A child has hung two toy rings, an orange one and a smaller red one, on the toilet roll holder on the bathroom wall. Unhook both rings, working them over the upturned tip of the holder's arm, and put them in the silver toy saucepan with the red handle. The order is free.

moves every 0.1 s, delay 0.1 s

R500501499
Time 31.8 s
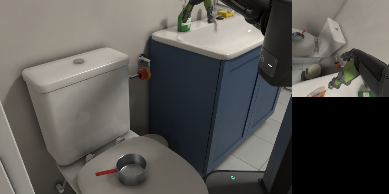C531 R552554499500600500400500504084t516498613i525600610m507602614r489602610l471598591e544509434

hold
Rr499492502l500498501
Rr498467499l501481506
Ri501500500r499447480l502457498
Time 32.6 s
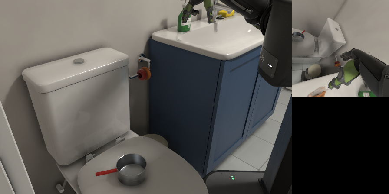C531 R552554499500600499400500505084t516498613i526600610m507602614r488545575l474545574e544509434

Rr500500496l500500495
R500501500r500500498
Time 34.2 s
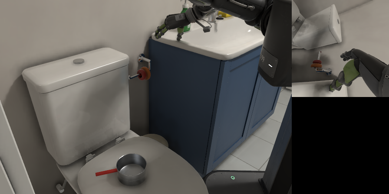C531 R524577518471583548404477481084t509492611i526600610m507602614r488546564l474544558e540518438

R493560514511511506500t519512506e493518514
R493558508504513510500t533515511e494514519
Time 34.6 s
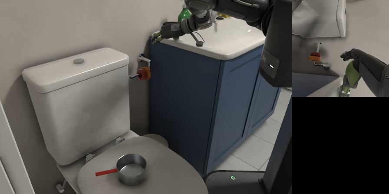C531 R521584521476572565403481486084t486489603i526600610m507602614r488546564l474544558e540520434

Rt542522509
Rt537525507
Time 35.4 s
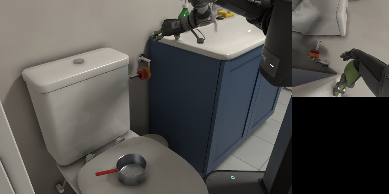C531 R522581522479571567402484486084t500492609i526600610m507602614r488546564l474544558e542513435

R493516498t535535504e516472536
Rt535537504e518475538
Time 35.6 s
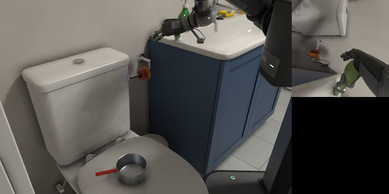C531 R522581522479571568402485486084t500493609i526600610m507602614r488546564l474544558e546506439

Rt535537503e520477539
R493516498t533535504e521481540
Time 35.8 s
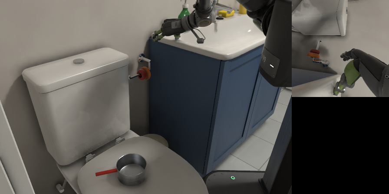C531 R522581522479571568402485486084t500493609i526600610m507602614r488546564l474544558e550499443

R492513498t521517505i500496501m500495500e516487532
R493508498t517511504e507495518
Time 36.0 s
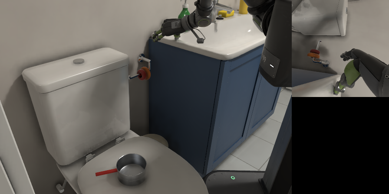C531 R522581522479571568402485486084t500494610i526600610m507602614r488546564l474544558e555494448

R493499498t516509504m500495500e505496506
R494488497t516508504e509492498
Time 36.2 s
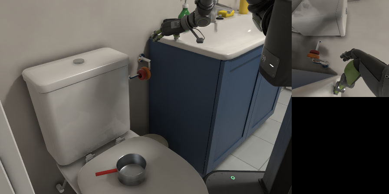C531 R521581522478571567402484485084t500495610i526597611m506599614r488546564l474544558e557492449

R494481493495501504500t514507503
R492480487494503503500t507503501i500504499
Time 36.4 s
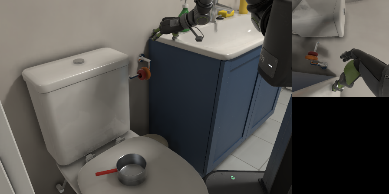C531 R520579522477572565403483485083t505498611i526596611m506597614r488546564l474544558e559491448

R487487477492506502500t502508501i500501500m500496500r500500499l500500499
R483500469489509501500t501501500i500501500m501500500r501500500l500501500e512492480
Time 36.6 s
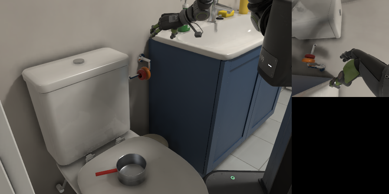C531 R518574519477575562403480488078t516503613i526597611m506597614r488546564l474544558e562488444

R480509464487510502500i500497501e508496482
R480514464486511502500t500501500i499500500m500501500
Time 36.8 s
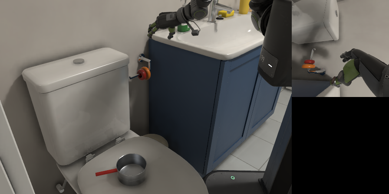C531 R514574513480579558402479496074t516506614i526598610m507595614r488546563l474544558e565486439

R483517468488512504500t500499500i500498501m500501500e496506482
R486519473491513507500r499500500l500499500e491509485
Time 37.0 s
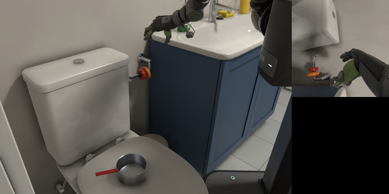C531 R510576505484585551403477506076t516505613i526597611m507596614r489546563l474544558e565486436

R492522480494513509500e486513488
R496523486497513511500e481517490
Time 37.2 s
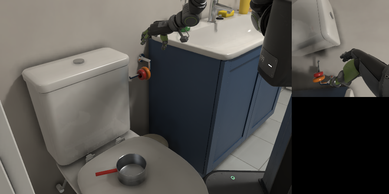C531 R507580499484587546405473518075t516505614i526596611m507596614r488546564l474544558e564488432

R499523491499512513500e479519493
R501523495501512513500e477521498
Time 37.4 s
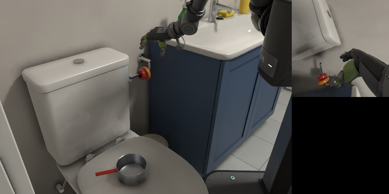C531 R506585495482587546410467527076t516504614i526596611m507596614r488546563l474544558e560492430

R502524498502512513500e477522504
R502523499502512513500e478522510
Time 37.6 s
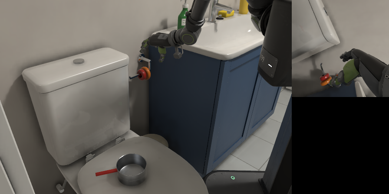C531 R506590494477585548416458535076t516504614i526596611m507596614r488546563l474544558e555496429

R503523499502512513500e479523515
R503523498502512513500e479524519
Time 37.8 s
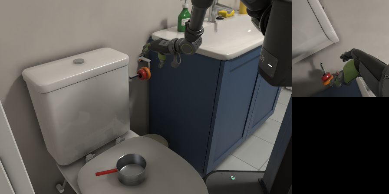C531 R506594494474582551424450541076t516504614i526596611m507596614r488546563l474544558e550501431

R503523498502512513500e480526521
R503522499502512513500e482529517
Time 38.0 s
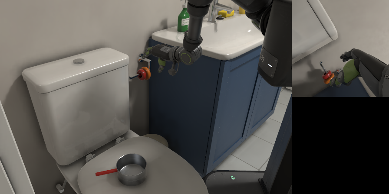C531 R507599494471578555433442547076t516504614i526596611m507596614r488546563l474544558e546506435

R502519499501510511500
R501514499501507508500
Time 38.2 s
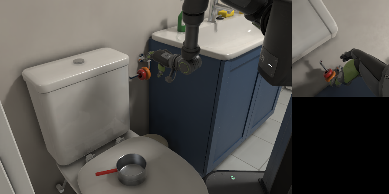C531 R507604494468574559444435552076t516504614i526596611m507596614r488546563l474544558e542512439

R501508499501504504500
hold
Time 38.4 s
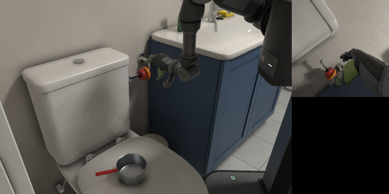C531 R507606494467572561451431554076t516504614i526596611m507596614r488546563l474544558e540517440

R500501500
hold
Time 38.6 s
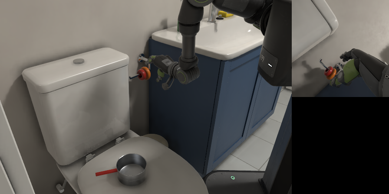C531 R508607494467571562453431554076t516504614i526596611m507596614r488546563l474544558e539518440

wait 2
R499504504502500502500
R497509509505501505500
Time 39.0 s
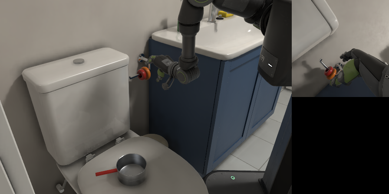C531 R507607494467571562452431554076t516504614i526596611m507596614r488546563l474544558e539518440

R495515516509501508500
R494518521513501510500
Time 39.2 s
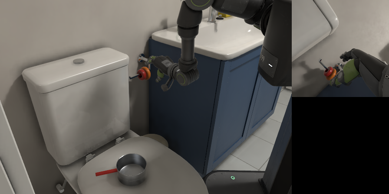C531 R507609496465568565455427552076t516504614i526596611m507596614r488546563l474544558e538522440

R493521524515501511500
R492521524515501511500
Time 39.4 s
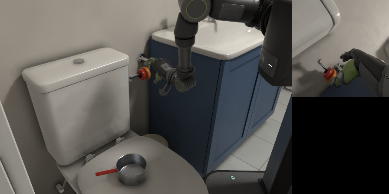C531 R505612500461559571461420545076t516504614i526596611m507596614r488546563l474544558e536532442

R492521525514501511500
R492521526513500511500
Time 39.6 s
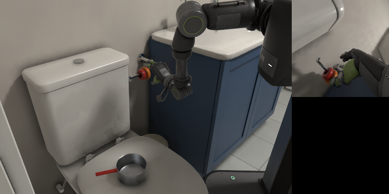C531 R503616506457547577468412536076t516504614i526596611m507596614r488546563l474544558e536544444

R490517527509500507500
R487514526505500504500
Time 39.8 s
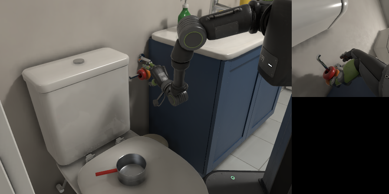C531 R502619510455538581474408529076t516504614i526596611m507596614r488546563l474544558e538556448

R487510522
R490508517
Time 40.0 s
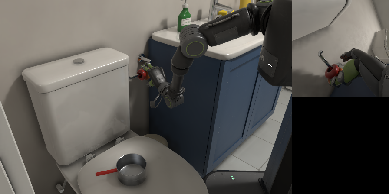C531 R499623518453530583479405523076t516504614i526596611m507596614r488546563l474544558e541564452

R492505514
R494504510
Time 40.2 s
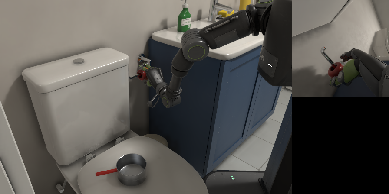C531 R497625522453530583480405522076t516504614i526596611m507596614r488546563l474544558e543567454

R497503505
R499501501
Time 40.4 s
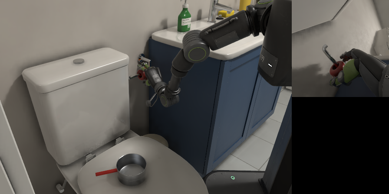C531 R495625524453530583479405523076t516504614i526596611m507596614r488546563l474544558e544568456

hold
hold
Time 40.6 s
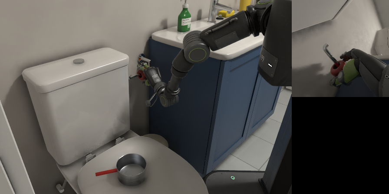C531 R495626524453530583479405523076t516504614i526596611m507596614r488546563l474544558e545569456

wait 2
R500502499
hold
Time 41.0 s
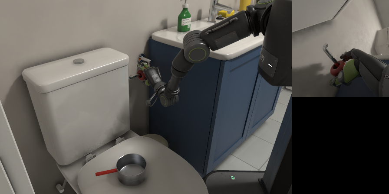C531 R495626525453530583479405523076t516504614i526596611m507596614r488546563l474544558e544568456

hold
hold
